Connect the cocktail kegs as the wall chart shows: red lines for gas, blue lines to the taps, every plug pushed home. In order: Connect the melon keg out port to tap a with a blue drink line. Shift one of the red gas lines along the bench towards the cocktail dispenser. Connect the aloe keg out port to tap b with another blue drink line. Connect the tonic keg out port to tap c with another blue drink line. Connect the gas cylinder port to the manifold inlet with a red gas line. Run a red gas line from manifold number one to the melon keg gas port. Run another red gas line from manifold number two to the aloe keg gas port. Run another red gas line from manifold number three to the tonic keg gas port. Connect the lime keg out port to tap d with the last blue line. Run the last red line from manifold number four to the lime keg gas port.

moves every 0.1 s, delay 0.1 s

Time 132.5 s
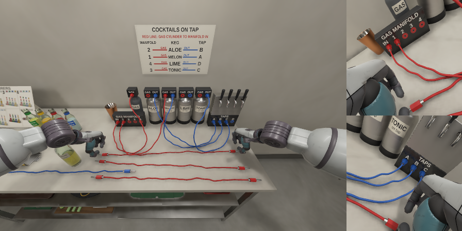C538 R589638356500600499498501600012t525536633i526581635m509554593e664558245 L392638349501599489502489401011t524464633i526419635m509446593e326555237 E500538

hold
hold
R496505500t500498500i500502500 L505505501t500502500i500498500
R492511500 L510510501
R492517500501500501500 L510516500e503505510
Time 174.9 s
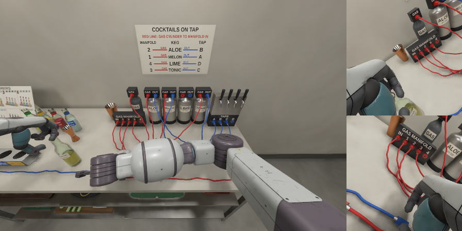C538 R436646325499600498500502600014t524534634i526582635m509554593e550600321 L371593324500600498500498400011t524465634i526419636m509446593e327526193 E500538

R500508500
R500505499
hold
hold
hold
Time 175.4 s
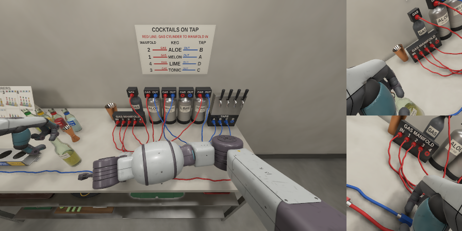C538 R436650325499600498500502600014t524534634i526583635m509554593e550601320 L370593324500600499500499400011t524465634i526419636m509446593e326526193 E500538

Rt500504500i500496500
Rt500505500i500495500
Ri501495500
Ri501495500
Ri501495500
Rt500501500i500495500
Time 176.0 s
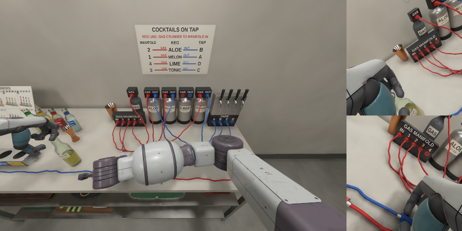C538 R436650325499600498500502600005t524539634i527575635m509554593e550601320 L370593324500600499500499400011t524465634i526419636m509446593e326526193 E500538

Rt500503500i500495500
Rt500504500i501495500
Rt499501500i500498500
Rt500506496i501494496m500500498
Rt501513492i502488492m500499496
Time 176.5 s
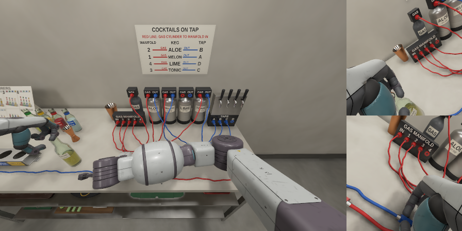C538 R436649325499600498500502600002t524540634i527571636m509554593e550601320 L370593324500600499500499400011t524465634i526419636m509446593e326526193 E500538

Rt503519490i504483489
Rm500500496
Rt503520490i504482489m500500496
Rm500500496
Rm500500496
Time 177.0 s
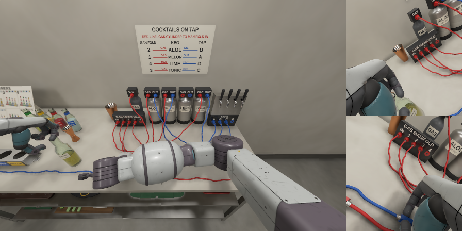C538 R436650325499600498500502600001t524541633i527571635m509554586e550601320 L370593324500600499500499400011t524465634i526419636m509446593e326526193 E500538

hold
R501494499m500500496
R503485496
R511478494m500501497 L502502500
R524478494e519491504 L506505500
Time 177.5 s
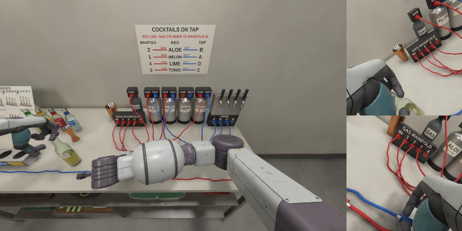C538 R437645324499600499500501600001t524541633i527571636m509554581e550600320 L371594324500600499500499400011t524465634i526419636m509446593e327526193 E500538

R539482497e536490503 L510508500
R553488502e551490499 L513511500
R562494506e563491494 L515513500
R567498508e570490489 L517514500
R568500508e573488484 L517514500
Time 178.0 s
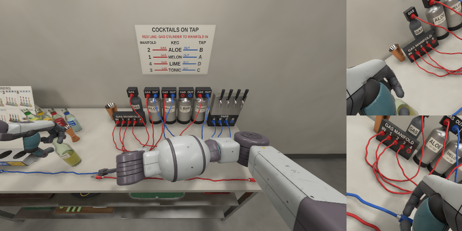C538 R461639324499600499500501600001t524541633i527571636m509555579e571596321 L376599324500600499500499400011t524465634i526419636m509446593e326528196 E500538

R569500508e574485479 L516515500
R568500506e573483473 L516515500
R568501505e573482467 L516515500
R569501504e571480461 L515514500
R569501503e570478455 L516514500
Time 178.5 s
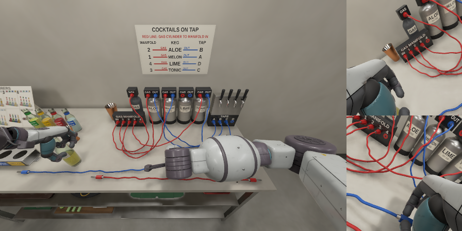C538 R501639328499600499500501600001t524541633i527571636m509555579e617586304 L385607324500600499500499400011t524465634i526419636m509446593e324531202 E500538

R569501501e567475449 L516514500
R569501500e563473443 L516515500
R569502499e559471439 L516515500
R568501499e553469435 L516514500
R568502498e548467432 L516515500
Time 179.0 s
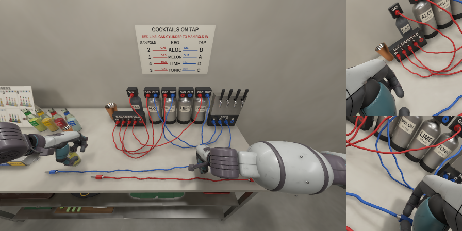C538 R537640328500600499500501600001t524542633i527571636m509555579e649572274 L394615324501600498500498400011t524465634i526419636m509446593e323536210 E500538

R569502498e541466430 L516515500
R568503497e535467430 L516515500
R567501497e527467432 L515514501
R563502496e520469438 L514514500
R559502497 L513513500
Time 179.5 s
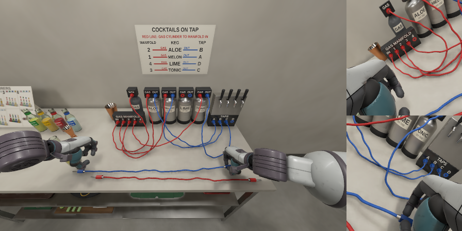C538 R569641327500600499499501600001t524542633i527571636m509555579e664558245 L401622325501600498500498400011t524465634i526419636m509446593e323540216 E500538

R554502497 L513513500
R549501498501501500500 L512512501
R543501498 L510511500
R538502498 L508511500
R533501498 L507510500
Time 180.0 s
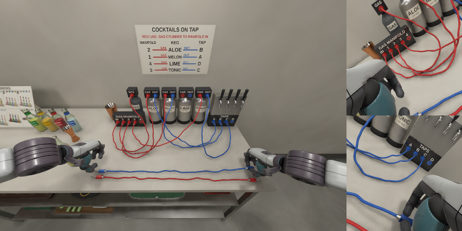C538 R595641326500600500500500600001t524542633i527571636m509555579e669546221 L407628325500600498500498400011t524465634i526419636m509446593e323545222 E500538

R528501498 L507510500
R522501498 L505512500
R518501499 L504515500
R511500500 L503516500
R505500500 L502515500
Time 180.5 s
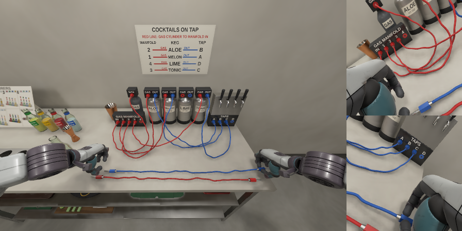C538 R607642325500600500500500600001t524542633i527571636m509555579e669541213 L410634325501600498500498400011t524465634i526419636m509446593e324549226 E500538

L500511500
hold
hold
hold
L508503500t500502500i500498500
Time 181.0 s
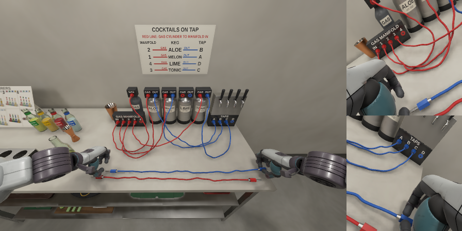C538 R608642325500600500500500600001t524542633i527571636m509555579e669541212 L410638325500600498500498400011t524465634i526419636m509446593e324551227 E500538

L516508500
L519514500501500500500
L516517500
L511518499
L506517500
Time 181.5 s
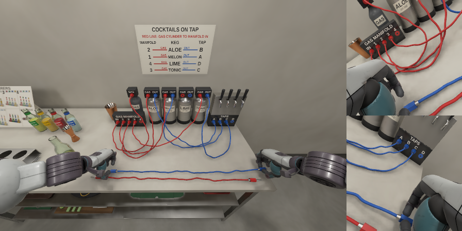C538 R608642325500600500500500600001t524542633i527571636m509555579e669541212 L417644325501600499500499400014t524466634i526417636m509446593e325557233 E500538

L502514500
L501510500
L501505500
R501500500
hold
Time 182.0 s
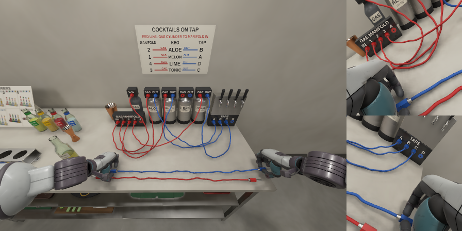C538 R608642325500600500500500600001t524542633i527571636m509555579e669541212 L419649325501600499500499400014t524466634i526417636m509446593e326561236 E500538

hold
Lt500499500i500502500
Lt500495500i500505500
Li500506500
Li501506500
Li501506500
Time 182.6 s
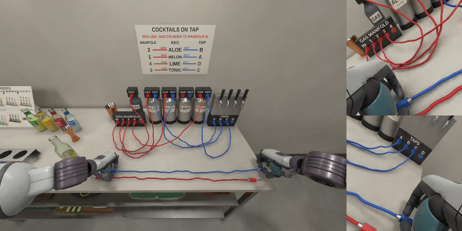C538 R608642325500600500500500600001t524542633i527571636m509555579e669541212 L419649325501600499500499400008t524463634i526422636m509446593e326561236 E500538

Lt500499500i501506500
Lt500498500i501506500
Lt500496500i501506500
Lt500500499i500501499
Lt501493497i501507496m500500499
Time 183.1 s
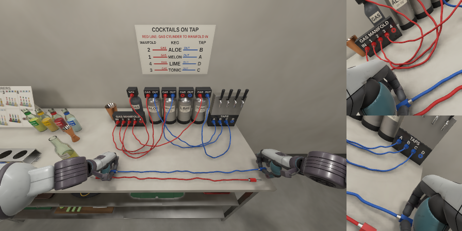C538 R608642325500600500500500600001t524542633i527571636m509555579e669541212 L419649325501600499500499400002t524461634i527430636m509446593e326561236 E500538

Lt502485493i503514492m500500496
Lt503479489i504519488
Lt502479490i502519488m500500496
Lm500500496
Lm500500496
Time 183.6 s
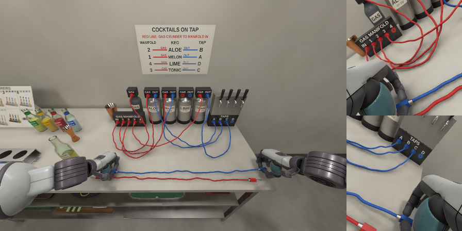C538 R608642325500600500500500600001t524542633i527571636m509555579e669541212 L419649325501600499500499400001t524460634i528431636m509446589e326561236 E500538

Lt504479489i504520488m500500496
hold
Lm500500496
R499497500 L502491501
R498494500 L506480502m500500497
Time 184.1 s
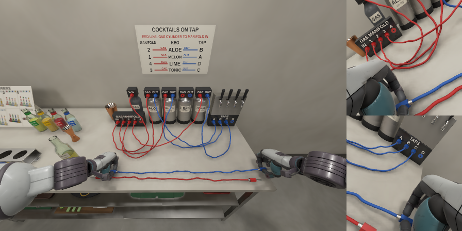C538 R608642325500600500500500600001t524542633i527571636m509555579e669541212 L419649325501600499500499400001t523459634i527431637m509446583e326561236 E500538

R497491500500499500500 L510468504i504520487m500499498
R496490500500498501500 L513461506500501501500
R496488502501497501500 L517454510500504501500e502494514
R495488504502494501500 L521449515499506500500e504495521
R495489510503490501500 L528449521499510500500e507500530
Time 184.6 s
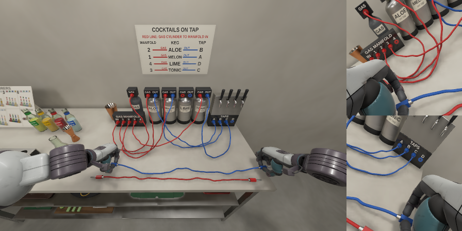C538 R606638325499600500498500600001t524542633i527571636m509555579e669540211 L424633327500600500498500400001t524459634i528431637m509445579e327559239 E500538

R496492517504485502500t503519491i504481488m500501499 L536454526499515500500e510505539
R497495524506481503500 L544461531500520500500
R499499529507479503500 L549469534500522499500
R500501531507480503500 L550476532500521499500
R500501530507482503500 L546480530500519499500
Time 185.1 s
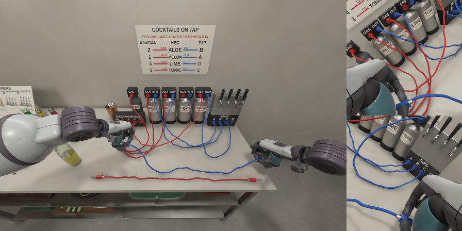C538 R604634335496600508470491595001t525542634i528571636m509556579e669541214 L443610341499600499469499405001t524459634i528431637m509445579e334561261 E500538

R500502528507483503500 L543483527500518499500e527504546
R500501528506483502500 L542485526500518499500e528501544
R500501528506484502500 L542486526501517499500e529501542
R500503529506483502500 L544486528501517499500
R500503530506483502500 L546486529500518499500
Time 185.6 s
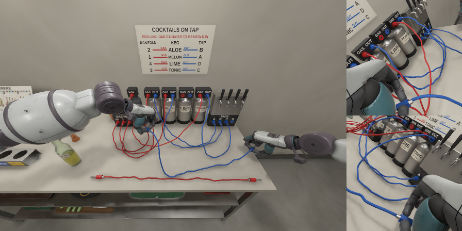C538 R604634352487598517441479578001t525542634i528571636m509556579e668548227 L469600356499600499437499422001t524459634i528431637m509445579e352564290 E500538

R500502532506482503500 L549486531500519499500
R500503534507480503500e492519538 L552486533500520499500
R499504536507479503500e490519540 L554486535501521499500
R499502537508480502500 L553488536501521499500
R499504534507480502500 L550491535500520500500
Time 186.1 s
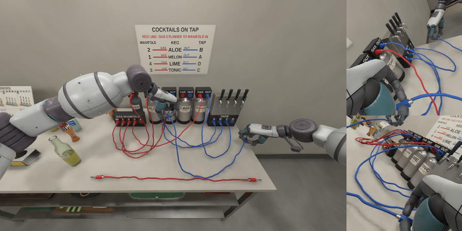C538 R603635368477595521421469553001t525542634i528570636m509556579e665556242 L492593372500600499415499447001t524459634i528431637m509445579e371564309 E500538

R500503531506481502500 L546491533501520500500
R500503529506482502500 L541492531501519499500e552494527
R500504527506483502500 L536495529501517499500
R499504526505485501500 L531497528501515499500
R499506525504487501500 L525500527501514499500
